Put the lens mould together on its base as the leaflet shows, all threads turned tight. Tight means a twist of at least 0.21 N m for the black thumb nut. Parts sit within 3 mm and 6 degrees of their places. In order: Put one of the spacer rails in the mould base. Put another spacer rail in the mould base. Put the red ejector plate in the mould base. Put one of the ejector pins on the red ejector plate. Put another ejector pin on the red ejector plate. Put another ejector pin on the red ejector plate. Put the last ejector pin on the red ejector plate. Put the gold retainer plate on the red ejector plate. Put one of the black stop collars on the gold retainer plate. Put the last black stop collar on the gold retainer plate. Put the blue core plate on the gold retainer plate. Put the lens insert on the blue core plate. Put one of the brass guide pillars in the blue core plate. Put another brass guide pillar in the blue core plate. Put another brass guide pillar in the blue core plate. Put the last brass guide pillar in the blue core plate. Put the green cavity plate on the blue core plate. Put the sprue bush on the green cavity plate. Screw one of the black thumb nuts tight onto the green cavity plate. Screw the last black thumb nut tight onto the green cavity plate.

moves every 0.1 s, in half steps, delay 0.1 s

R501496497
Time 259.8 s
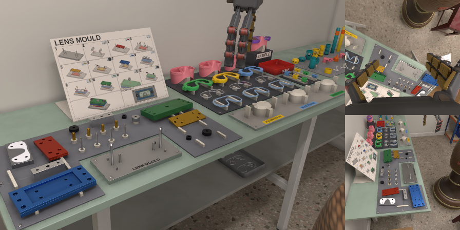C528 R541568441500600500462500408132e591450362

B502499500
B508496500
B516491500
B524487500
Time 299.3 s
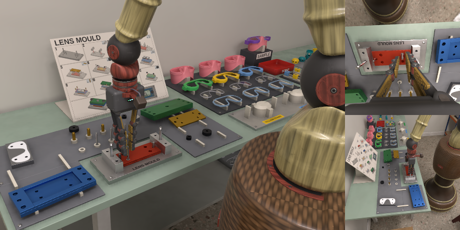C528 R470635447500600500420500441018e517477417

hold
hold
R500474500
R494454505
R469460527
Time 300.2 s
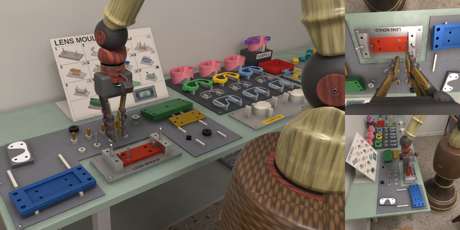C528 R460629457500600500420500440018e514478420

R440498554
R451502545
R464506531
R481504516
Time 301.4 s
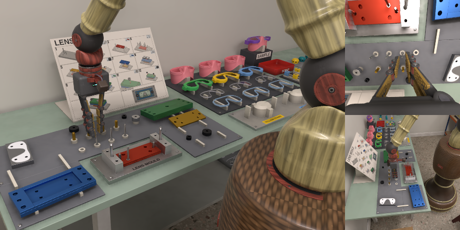C528 R443637471500600500420500441018e503492429

hold
hold
R502496499500500500482
hold
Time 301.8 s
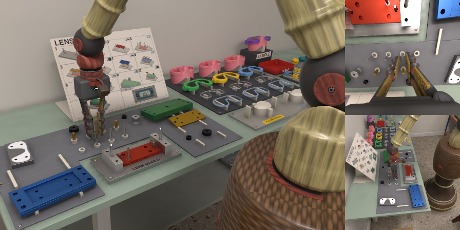C528 R444638471499600500420500441018e503492429

hold
hold
hold
hold
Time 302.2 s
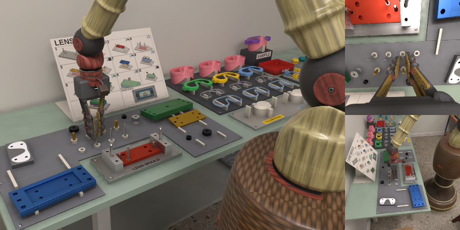C528 R444638471500600500420500441014e503492429

hold
hold
hold
hold
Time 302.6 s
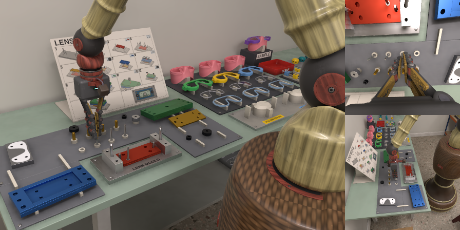C528 R444638471500600500420500441005e503492429

hold
hold
R504474498
R506450495
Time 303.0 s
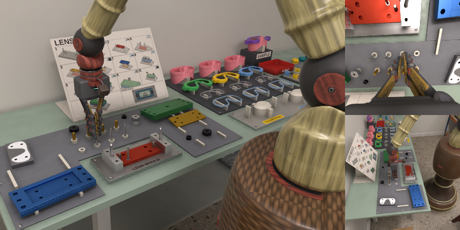C528 R444638471500600500420500441004e503492429

R518440487
R534448474
R543462465
R550472462
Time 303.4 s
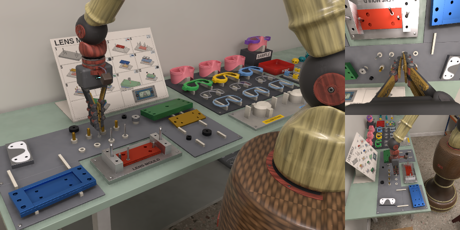C528 R447628468499600500420499440004e509484425

R554478460
R554480460
R553484458
R552496461
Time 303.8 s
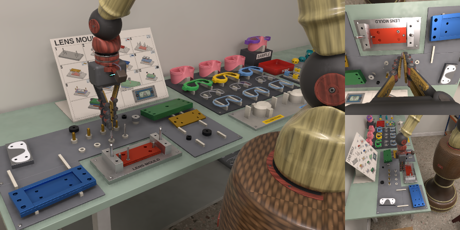C528 R460623458499600500420499440004e519474418

R538522472
R520544486
R508546494
R502534499
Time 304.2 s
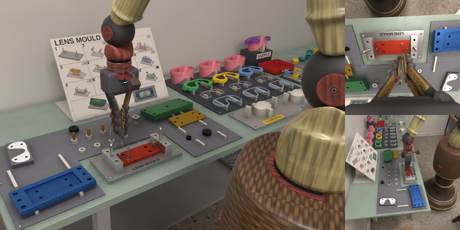C528 R466627453500600500420500441004e519475418

R503514501
R504502500
hold
hold
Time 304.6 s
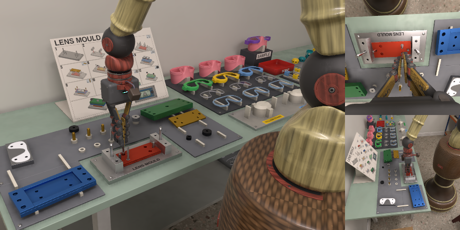C528 R466633453500600500420500441004e517478419

R500502500
R499506498
R502508499
R502508499
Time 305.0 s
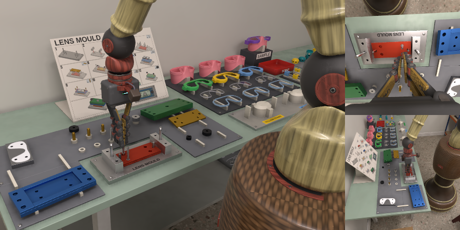C528 R466634453500600500420500441004e516478419

hold
R502500499
hold
hold
R502498499500500500512
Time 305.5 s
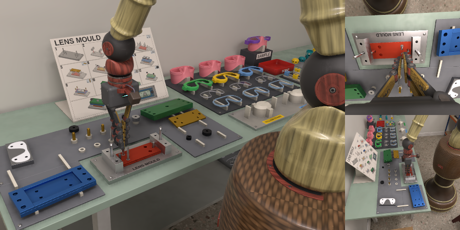C528 R466635453500600500420500441004e515479420

hold
hold
hold
hold
hold
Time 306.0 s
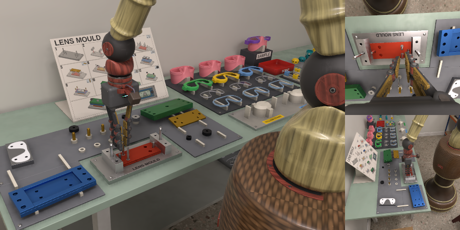C528 R466635453500600500420500441018e515479420

hold
hold
R500472504
R494454514
R479462544
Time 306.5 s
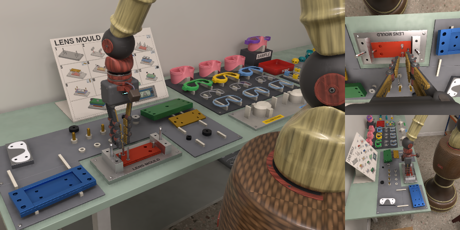C528 R466632454499600500420500441018e516478419

R465484573
R456500587
R457504584
R469506567
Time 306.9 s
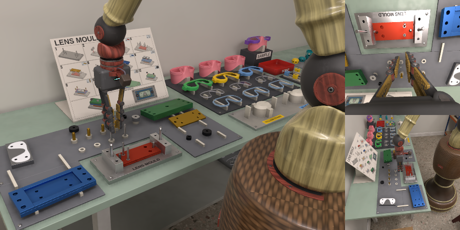C528 R458629469500600499420500440018e514481425

R479504548
R491502522
hold
hold
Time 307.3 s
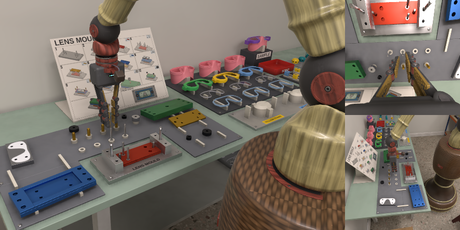C528 R454631478500600499420500440018e511487432

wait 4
R501496497
hold
hold
R501498497
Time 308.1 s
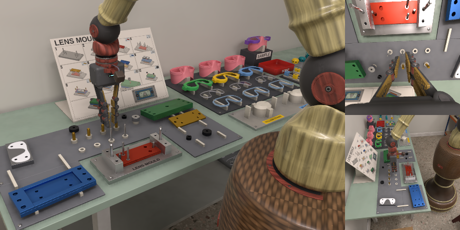C528 R454631478500600500420500440018e511486431

hold
R501506497
R502520499
R502530499
R502530499
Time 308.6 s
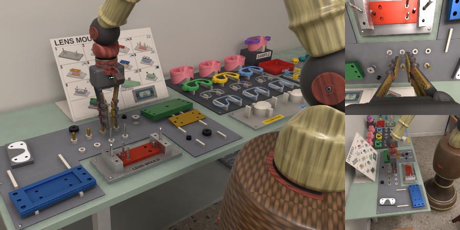C528 R453634478500600500420500440018e509489433

R501520497
R503506496
R503498496
hold
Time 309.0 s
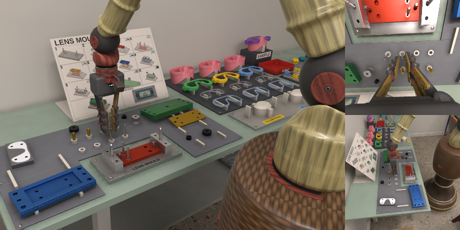C528 R453638478500600500420500441018e508491433

R502498499500500500482
Re489500505
hold
hold
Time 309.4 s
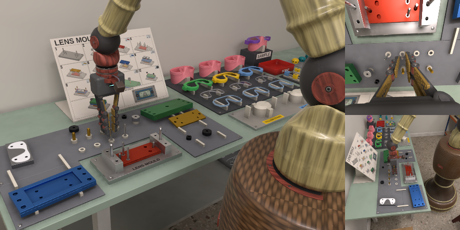C528 R453638478500600500420500440018e508491434

hold
hold
hold
hold
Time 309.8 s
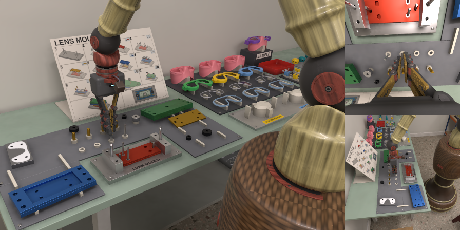C528 R454638478500600500420500440005e508491434

hold
hold
hold
hold
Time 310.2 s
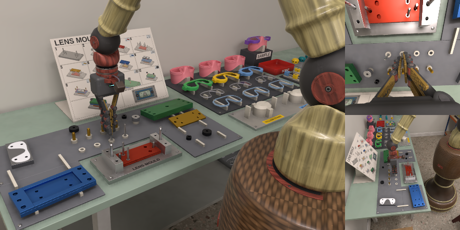C528 R454639478500600500420500440004e508491434

R503472496
R506450495
R522442487
R541452475
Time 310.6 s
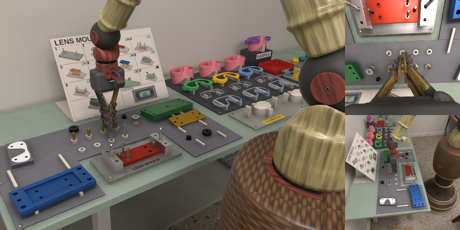C528 R454633478499600500420500440004e510487432

R551464468
R556476465
R558482464
R558484464
